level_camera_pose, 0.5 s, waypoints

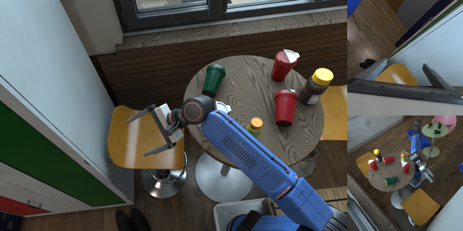R -183 786 380, -80 59 -5, -44 -54 72, 128. Camera 1907, -6 86 51, 100 7 0
R454697345420559495456446572128

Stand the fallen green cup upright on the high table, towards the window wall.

R473683367420560503454435561114
